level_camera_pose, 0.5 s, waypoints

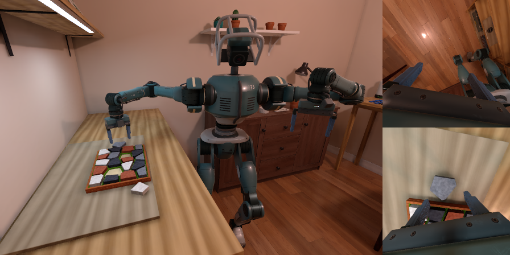R -374 398 887, 0 100 0, 77 0 64, 83. L 467 277 683, 0 100 1, -90 -1 43, 110. Base. Camera 462, 0 36 93, 100 1 0
R406599472500600500577500564083 L617569421500600501410499543110 B500500500

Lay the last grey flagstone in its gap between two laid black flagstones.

R402603476500600500573500568083
